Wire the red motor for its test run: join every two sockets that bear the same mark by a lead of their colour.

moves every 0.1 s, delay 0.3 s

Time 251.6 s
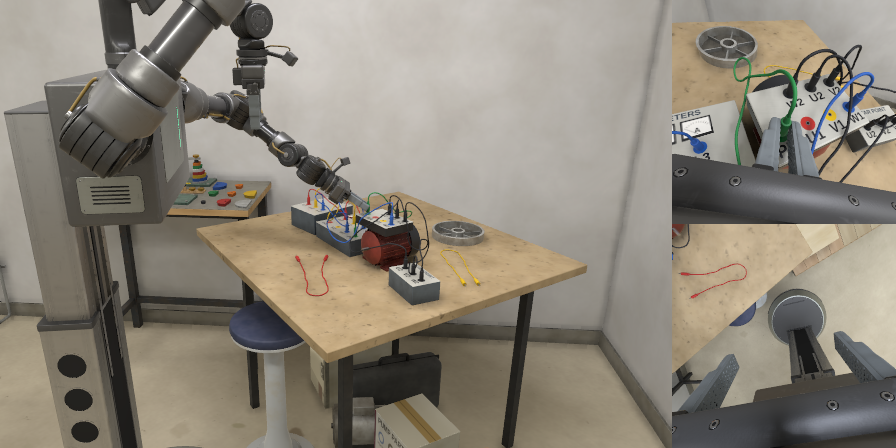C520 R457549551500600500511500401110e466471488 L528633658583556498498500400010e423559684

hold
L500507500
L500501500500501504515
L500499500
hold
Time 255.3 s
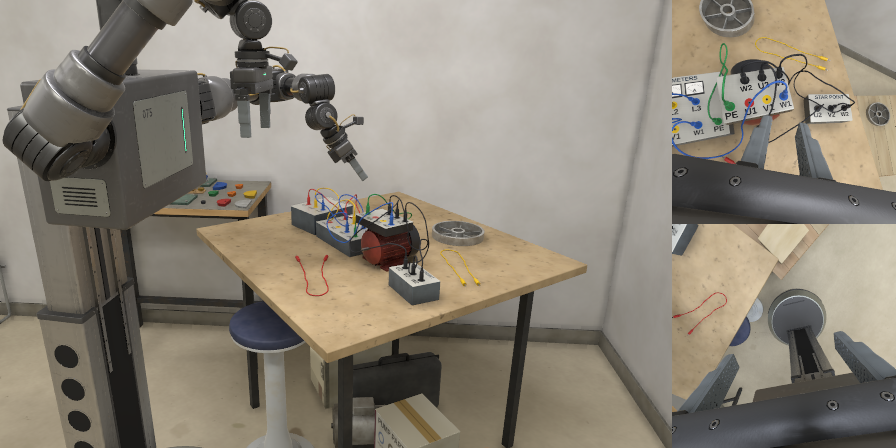C520 R461549525500600500478500403110e448471463 L526600626557582508513500401028e457538673

R499499503 B502500489
L498500503 B506500485
L500500501 B512500469
B517499451
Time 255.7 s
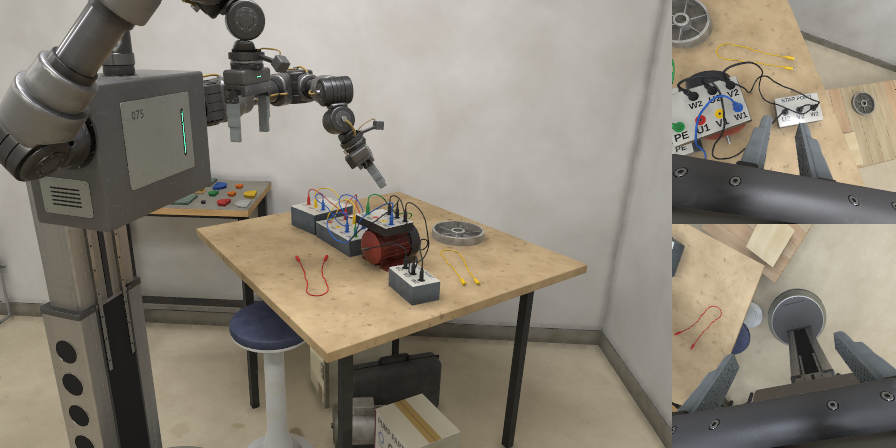C520 R460549515500600500466500406110e440471455 L536600608557582501501501400028e473538663

L504500494 B522499437
R503501493 B525498430
B526498428
B524498432
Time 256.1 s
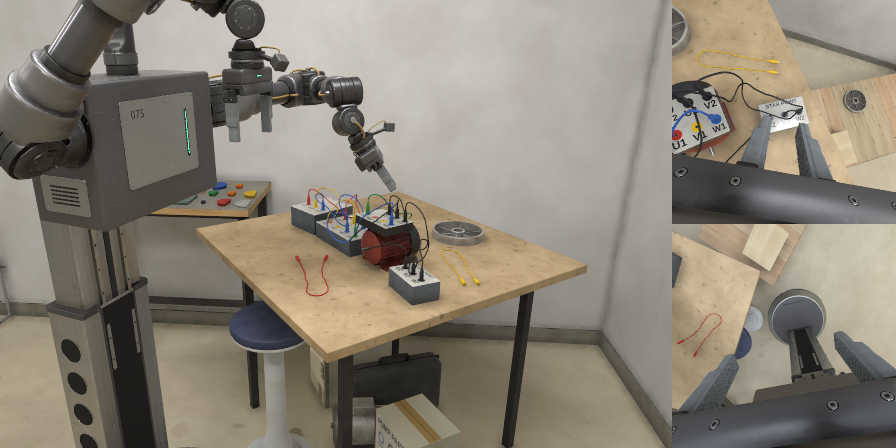C520 R462548510500600500459500409110e437471450 L545600596557582496493500400028e487538654

B522499440
B518499452
R498500502 B512499466
R499500502 L499500502 B506500482
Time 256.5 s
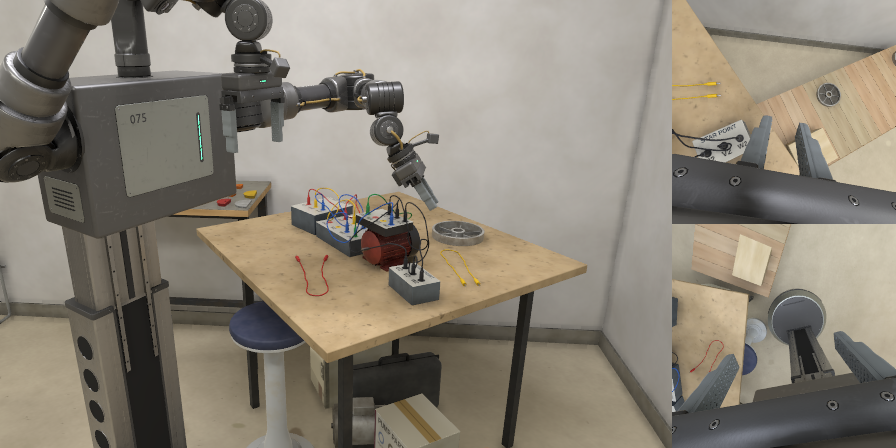C520 R466549487500600500441500419110e429471435 L565600555555582485473500404028e520538625

hold
L498499505
hold
hold
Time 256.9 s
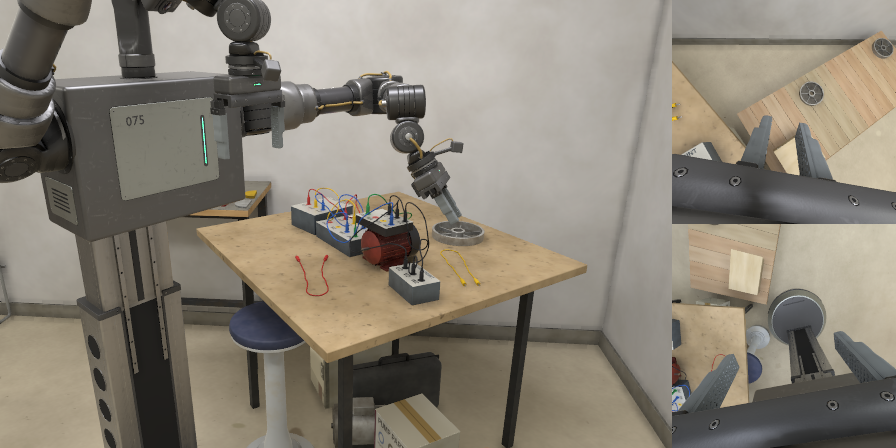C520 R466549476500600500433500426110e424471429 L572600534553582479463501407028e535538608

hold
hold
R500503499e500503500 L500503500e500503500
R499509501e500510500 L499509501e500510500
